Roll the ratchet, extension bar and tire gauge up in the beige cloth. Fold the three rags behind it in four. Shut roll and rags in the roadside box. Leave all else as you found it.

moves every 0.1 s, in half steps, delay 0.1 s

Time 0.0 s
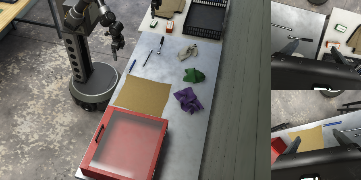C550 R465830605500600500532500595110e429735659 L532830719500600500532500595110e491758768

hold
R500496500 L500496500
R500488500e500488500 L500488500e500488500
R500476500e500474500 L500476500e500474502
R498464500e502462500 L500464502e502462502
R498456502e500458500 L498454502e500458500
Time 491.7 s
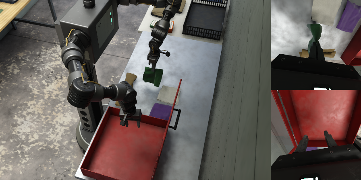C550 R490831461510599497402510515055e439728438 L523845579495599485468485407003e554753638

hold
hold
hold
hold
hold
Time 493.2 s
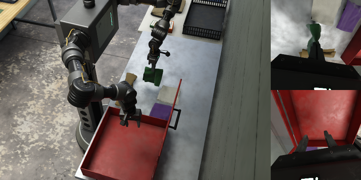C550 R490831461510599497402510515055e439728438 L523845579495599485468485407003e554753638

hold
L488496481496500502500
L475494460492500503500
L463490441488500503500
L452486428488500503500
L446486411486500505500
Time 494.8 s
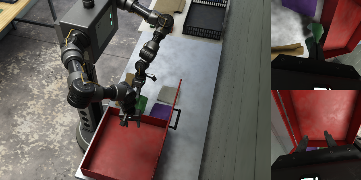C550 R489831460510599497402511515055e439728438 L497852528485589456470454416003e540767603

L533654603469500511500
L522608572471500508500
L514554549475498506500
L509528533482498504500
L508520525486500505500
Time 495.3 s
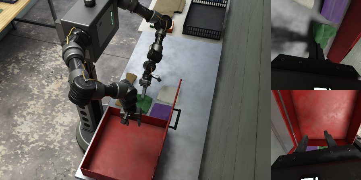C550 R490830462510599496402510515055e439728438 L505880549478574436476433430003e540796642

hold
L505502512
hold
hold
hold
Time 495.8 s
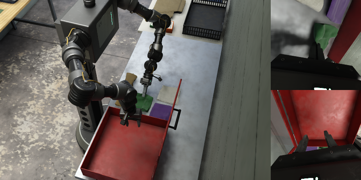C550 R490830462510599496402510515055e439728438 L506882552477570433477429433003e539798649

hold
L498500498
L498500500
hold
L500500500
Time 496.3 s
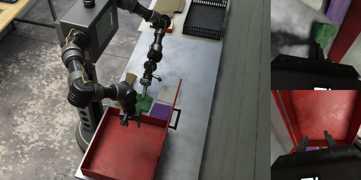C550 R490831461510599497402510515055e439728438 L505882552477571433477429433003e539798648

hold
hold
hold
L500500500
L500500500500500500510
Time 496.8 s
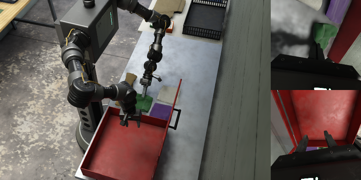C550 R490831461510599497402510515055e439728438 L505882551477571433477429433003e538798648

L500498500502500500506
L502496500502500498515
L502496498504500498500
L504496496504500498500
L510496495504500498500
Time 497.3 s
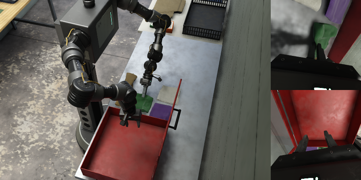C550 R490831461510599497402510515055e439728438 L506881551477572435476431432015e539798647

L518498498504500498500
L524498500504500498500
L528500500504500498500
L530500505506500499500
L531500509
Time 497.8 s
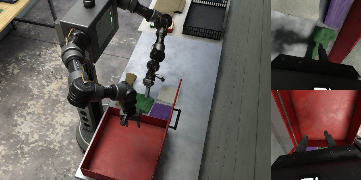C550 R490831461510599497402510515055e439728438 L512881551479575438475434429018e541795645

L533498515
L530500521502500500500
L526494524e511482515
L524490528500500500503e512478521
L521478534e513476531
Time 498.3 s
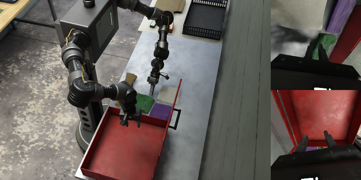C550 R490831461510599497402510515055e439728438 L519880555479576439475436428018e543791648

L517468538500500500504
L518456544
L518450552496500502504
L521448560494500501500
L520452564492500503504
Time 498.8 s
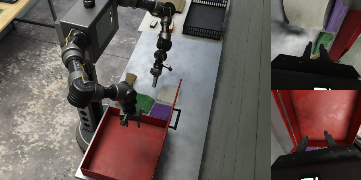C550 R490831461510599497402510515055e439728438 L525870567479575438476434429026e547783660

L524456570492502503500
L525464577492502503504
L527470579490500503500e485464581
L525476577490500503500e479472574
L522486566492500503500e478480562
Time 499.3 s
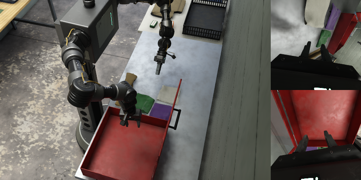C550 R490831461510599497402510515055e439728438 L531860586477570432477428434034e545774682

L517492554
L511498531498500502500
L505500510498500502503
L500500500
hold
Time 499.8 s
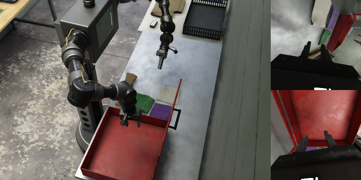C550 R490831461510599497402510515055e439728438 L535858596476566429478425437035e541771692

hold
hold
hold
hold
L502500502
hold
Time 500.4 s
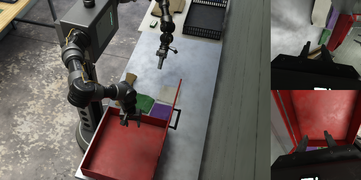C550 R490831461510599497402510515055e439728438 L535858596476566429478425437037e541771692

hold
hold
R504502520500492500500e512506503
R510504545500484502500e530518507
R516506568498476502500e545532510
R519508582498470502500e559540517
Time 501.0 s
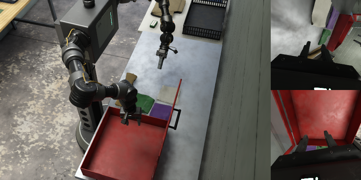C550 R491831465510599497401510510055e441730439 L535858596476567429478425437037e541771692

R520514590498466504500e574532527
R518516590498466504500e583518537
R518516590498466502500e586510546
R516518590498466502500
R518520588500466502500
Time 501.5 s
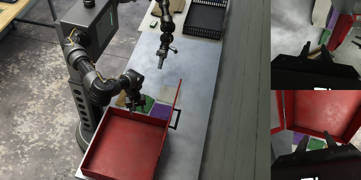C550 R496835488508600497402507480055e461736446 L535858596476566429478425437037e541771692

R516522588500466504500
R517522586498466504500
R517524586498466504503e578516575
R514526588498466504500
R515528586498468504500 L500500502
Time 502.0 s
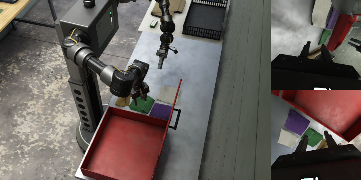C550 R501841511505600497413503451055e482741463 L535858596476566429478425437037e541771692

R515532586500468504500
R513534583500468504500
R511536579500466504500
R512536571498466504500
R509538559498466504500e528528565
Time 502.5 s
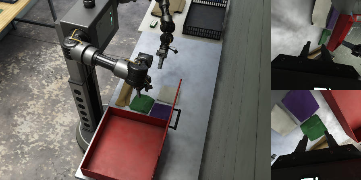C550 R505849533502600497432499427058e497749484 L535858596476566429478425437037e541771693

R508540549498468502500e523526562
R504554545500474502500
R504568547500480504500
R503576538500484504500
R504572528500488502500
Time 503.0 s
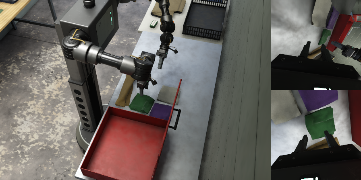C550 R507863547499600496453496412058e503759500 L535858596476566429478425437037e541771692

R501558516500490500500
R501540506500492500500
R500522500
hold
hold
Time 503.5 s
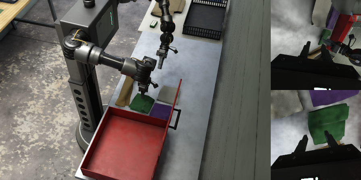C550 R508876551498600495461495408058e502770507 L535858596476566429478425437037e541771692

hold
hold
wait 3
R500506500
R500514500500498500500
R498522502
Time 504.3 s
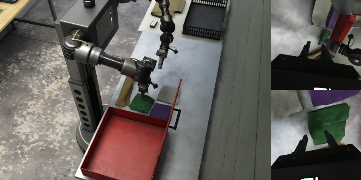C550 R507877551498600495461495408058e502770507 L535858596476566429478425437037e541771692

R498526502500498500500
R498526500
R500524500
R500520500
R500514500500500500495
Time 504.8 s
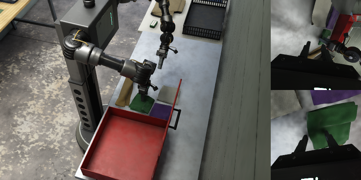C550 R507884552498600495462495408058e501775508 L535858596476566429478425437037e541771692

R498506498
R498502496498500500494
R497500492
R497500494498500500494
R499500494
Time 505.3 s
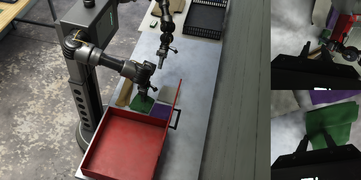C550 R507885551498600494462494408046e501776508 L535858596476566429478425437037e541771692

R499500494498500502494
R499498494
R498498496498500502494
R497500494
R497500494498500500494
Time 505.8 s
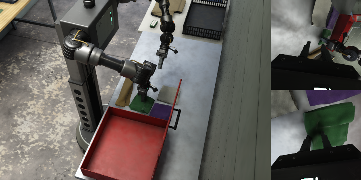C550 R506885549497600492462492408034e501776508 L535858596476566429478425437037e541771692

R497500494498500500500
R497500494498498502494
R497500494498500502500
R499500494498500500494
R499500494498500500500
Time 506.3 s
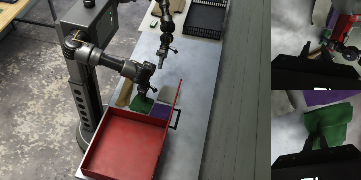C550 R506885548496599491462490408016e501776508 L535858596476566429478425437037e541771692

R497500494498500502494
R497500494498500502500
R497500494498500500496
R497500494498500500500
R497500494498500502500
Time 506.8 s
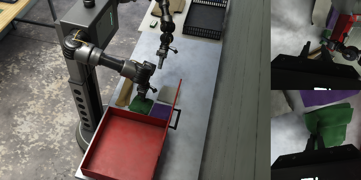C550 R505885546496599489463488408010e501776508 L535858596476566429478425437037e541771692

R499498494498500502500
R499498494498500500497
R498500496498500500497
R498500498500500500497
R500500500500500500500
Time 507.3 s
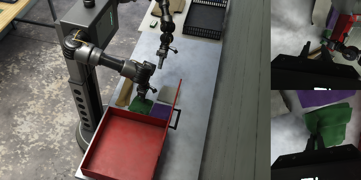C550 R505884545495599487463486408010e501776508 L535858596476566429478425437037e541771692

R500500500500500500497
R500498500
R498488498
R498474496
R498460496500498500497
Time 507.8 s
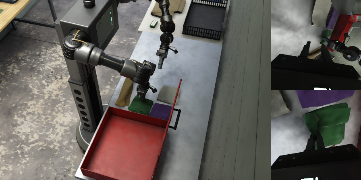C550 R504883545495599487463486408009e501775508 L535858596476566429478425437037e541771692

R499448494500496500500
R497444490500494500497
R497444488500494500500
R497444488500494500500
R497446488500492502504
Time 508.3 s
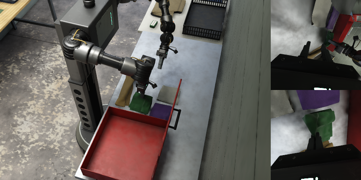C550 R504869542496599487466487407004e503765503 L535858596476566429478425437037e541771692

R497446486500492502500
R497444486500490500500
R497444486500488500500
R499446486500486500500
R501448486500486502500
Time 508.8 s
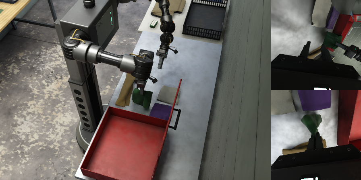C550 R503854539497599487475487404004e503753498 L535858596476566429478425437037e541771692

R501454486498488502500
R501464490498490500500
R501476494500492500500
R500488496
hold
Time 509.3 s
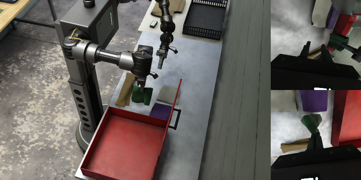C550 R504845536498599486484486402004e502744495 L535858596476566429478425437037e541771692

hold
hold
R500498500
hold
hold
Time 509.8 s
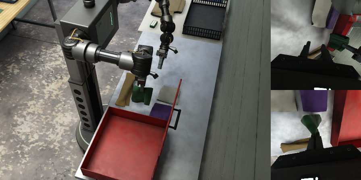C550 R504844536498599486484486402004e502744495 L535858596476566429478425437037e541771692

hold
hold
hold
hold
hold
